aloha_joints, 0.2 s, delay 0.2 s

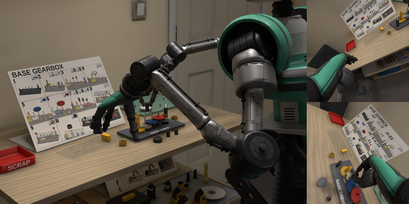R joints 89 27 -91 99 53 -59 51, 530 45 123, 1 1 -100, 86 50 1, 1, tips 15 36 124, 16 59 125, 6 44 67, -10 40 59, -21 39 53. L joints -21 33 58 134 63 -91 -8, 315 456 174, 0 0 -100, -100 0 0, 96, tips 15 12 123, 21 -106 124, 4 -106 125, -13 -107 122, -28 -104 102. Torso joints 233. Base. Camera -413 1284 580, 57 -77 -28, -80 -59 0
[-0.375, 0.575, 1.015, 2.341, 1.106, -1.591, -0.134, 1.00, 0.015, 0.012, 0.123, 0.021, -0.106, 0.124, 0.004, -0.106, 0.125, -0.013, -0.107, 0.122, -0.028, -0.104, 0.102, 1.547, 0.464, -1.593, 1.723, 0.919, -1.035, 0.897, 0.01, 0.015, 0.036, 0.124, 0.016, 0.059, 0.125, 0.006, 0.044, 0.067, -0.010, 0.040, 0.059, -0.021, 0.039, 0.053, 0.233, 0.000, 0.000, 0.000]

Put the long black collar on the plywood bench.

[-0.373, 0.576, 1.018, 2.342, 1.108, -1.594, -0.132, 1.00, 0.015, 0.012, 0.123, 0.021, -0.106, 0.124, 0.004, -0.106, 0.125, -0.013, -0.107, 0.122, -0.028, -0.104, 0.102, 1.541, 0.414, -1.621, 1.903, 0.736, -1.341, 1.374, 0.00, 0.016, 0.048, 0.120, 0.018, 0.049, 0.122, 0.006, 0.044, 0.063, -0.010, 0.041, 0.056, -0.021, 0.040, 0.052, 0.232, 0.000, 0.000, 0.000]
